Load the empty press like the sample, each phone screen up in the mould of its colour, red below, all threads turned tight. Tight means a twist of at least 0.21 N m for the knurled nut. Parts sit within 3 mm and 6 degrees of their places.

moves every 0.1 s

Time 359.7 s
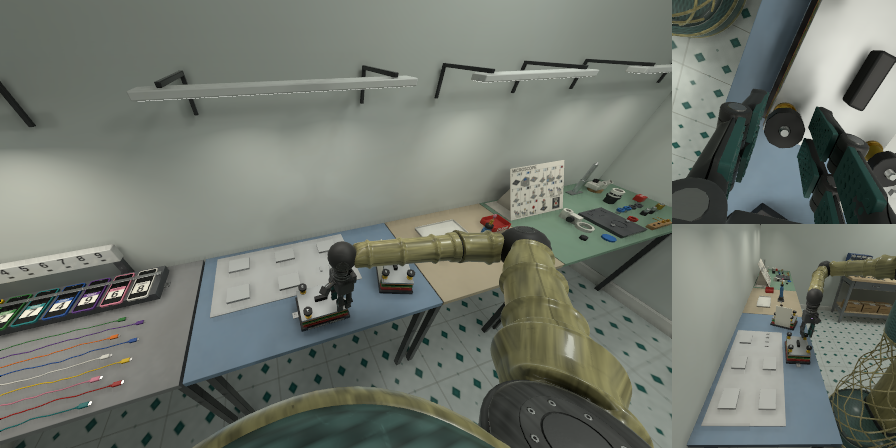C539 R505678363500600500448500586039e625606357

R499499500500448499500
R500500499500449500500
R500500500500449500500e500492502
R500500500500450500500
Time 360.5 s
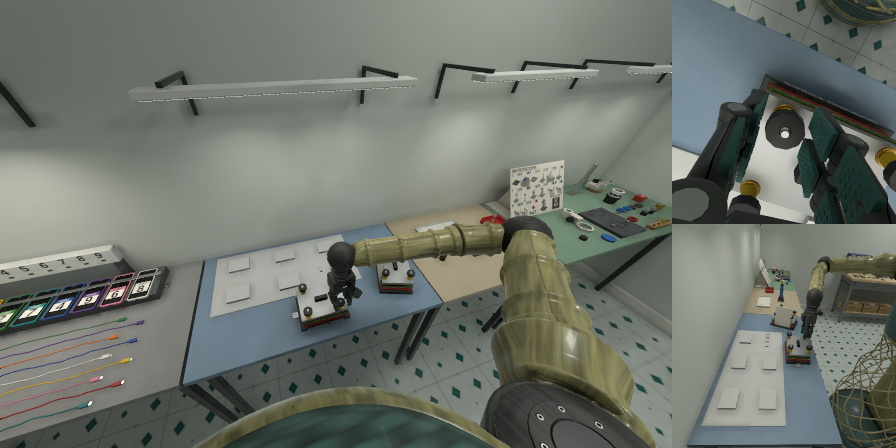C539 R506679363500600500413500450039e624599360

R499500500500451500500
R499500500500450500500e498492503
R500500499500466500484
R500499499500506500500
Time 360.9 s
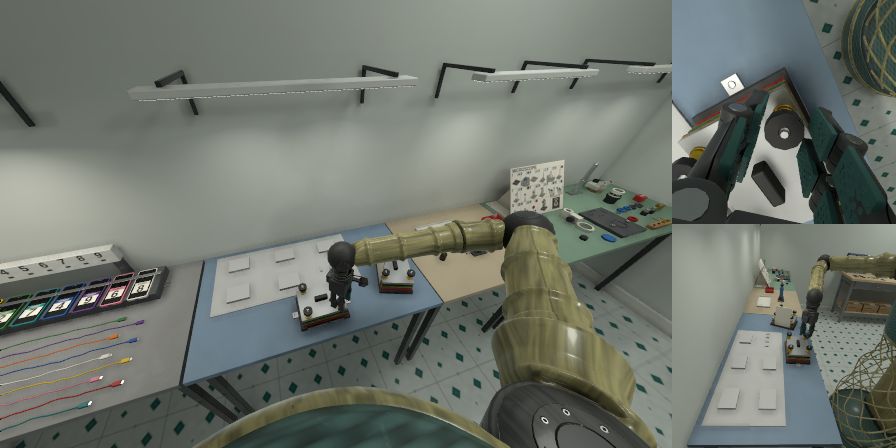C539 R506679363500600500452500412031e623596361

R500499500500537500500e500507498
R500500500500548500500
R500500500500550500500e501509497
R500500501500550500500
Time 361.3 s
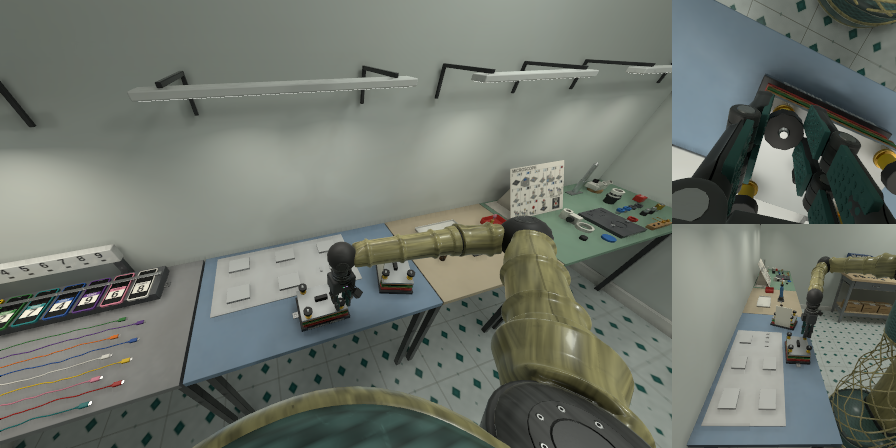C539 R505679363500600500406500466029e624599360

R500499501500550500490e502509497
R500499501500550500500
R500499501500550500500e502509497
R500499501500550500500
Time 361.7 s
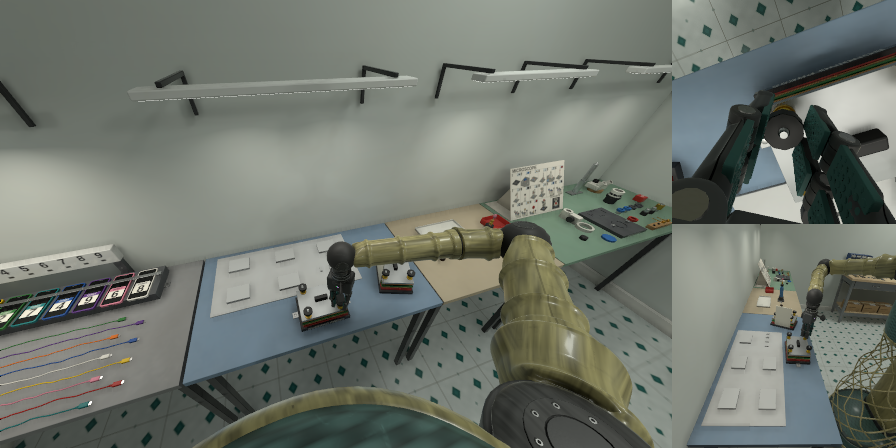C539 R505679363501600500409501541029e624603359

R501499501500551500500e503509496
R501499501500552500500
R501499501500552500500
R501499501501551500500e502509496
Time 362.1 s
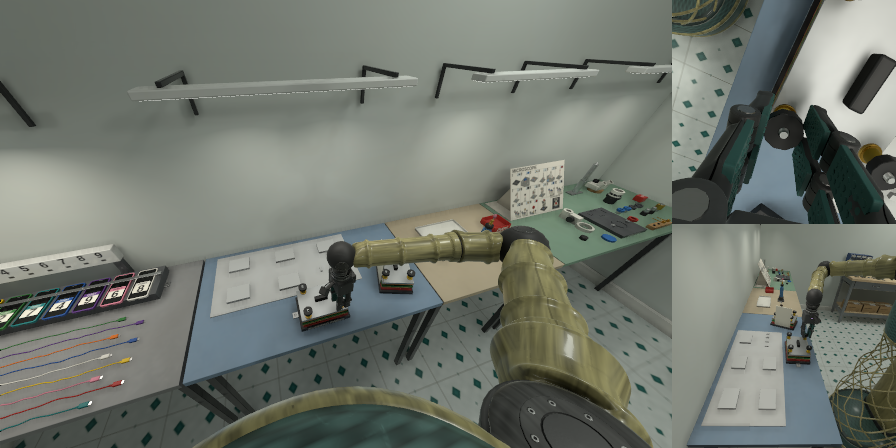C539 R505679363501600499465501594029e625606358

R501499500501551500500
R501499500501552500500e502509496
R501499500501553500500
R501499500501552500500e501509496
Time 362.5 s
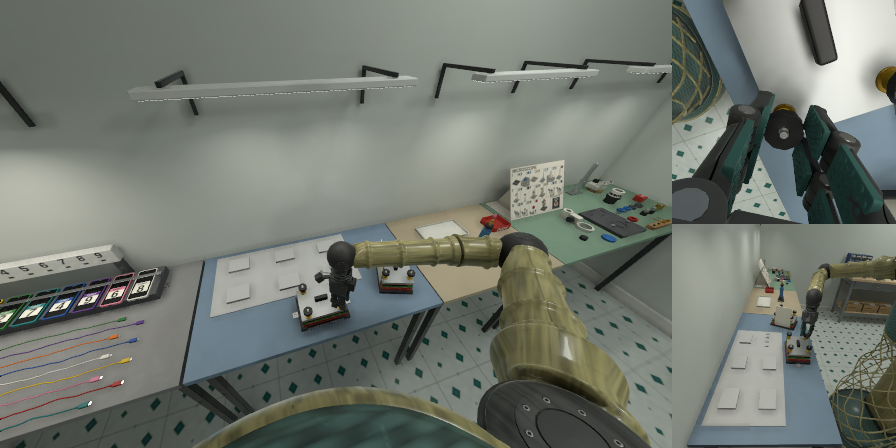C539 R505679363500600499543501590029e625610356

R501499500501552500500
R501499500501552500500e502510495
R501499500501552500500
R501499500501551500500e501509496
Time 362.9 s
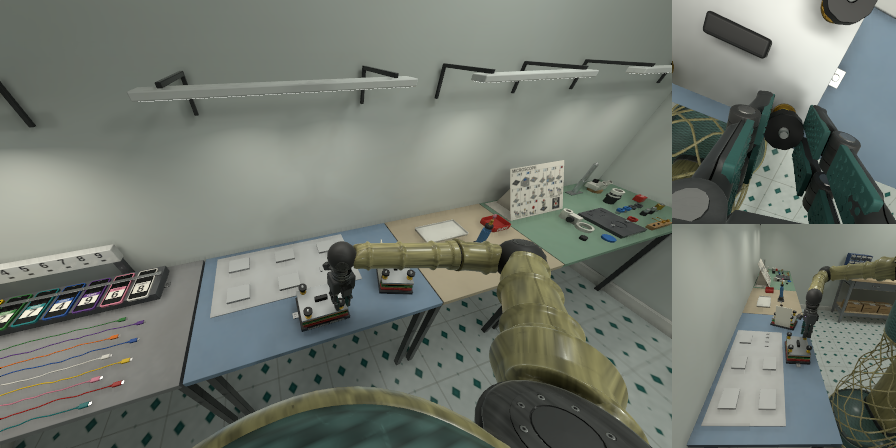C539 R505679363500600499595500532029e625615354

R501499500501551499500
R501499500500552499500e500511496
R501499500500552500500
R501499499500552499500e500511496
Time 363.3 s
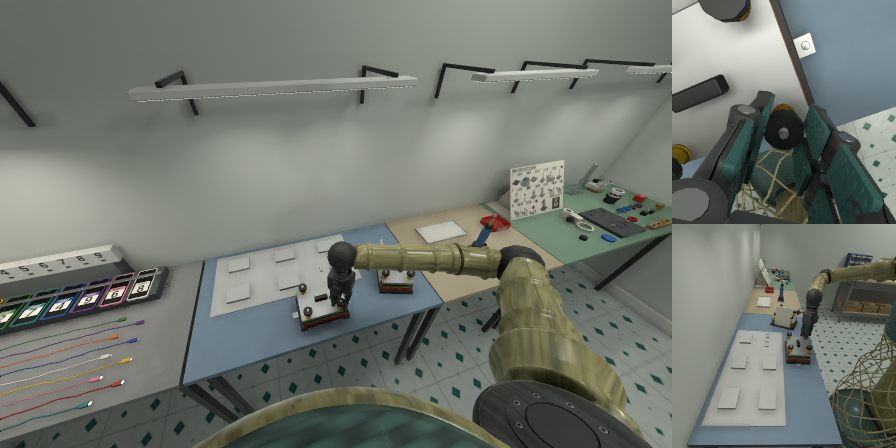C539 R505679363500600500589500455029e626619352

R501499500500552499500
R501499500500552500500e499511495
R500499500500537500500
R500499500500516500500
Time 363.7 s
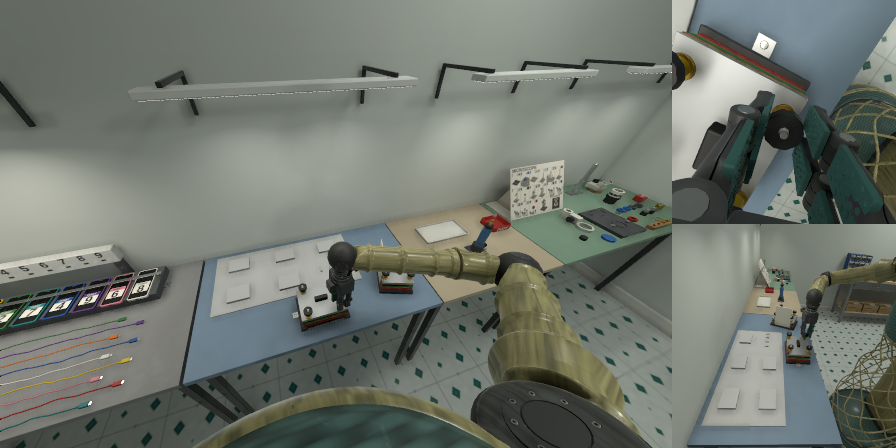C539 R505679363500600500545500411029e625623350

hold
hold
R500499500500500500510
R500499500500500500509
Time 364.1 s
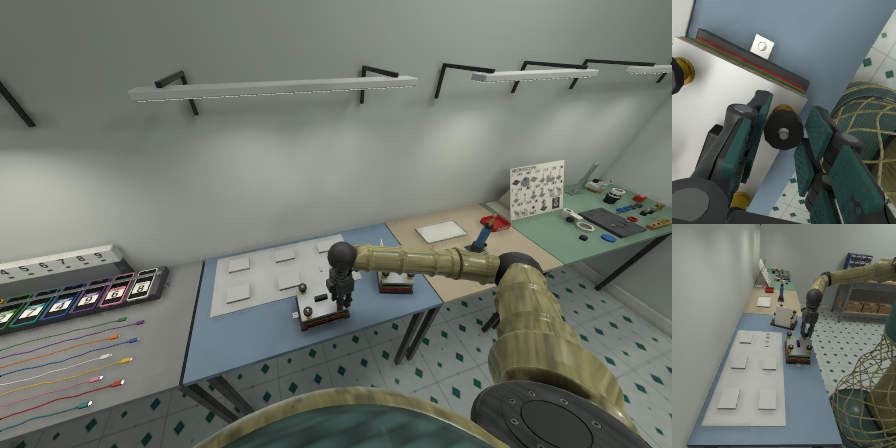C539 R505679363500600500544500410039e625624350

hold
hold
R500500499500495499500
R500500499500476499500e500496502
